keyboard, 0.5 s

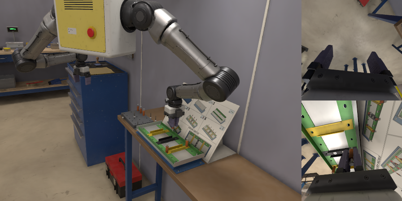R 136 519 1044, 0 100 0, 88 0 48, 12. L -445 415 1427, 0 100 0, 86 0 -52, 94. Base. Camera 625, 1 35 94, 100 -3 0

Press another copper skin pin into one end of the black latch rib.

R> d14 f11 s23 x12
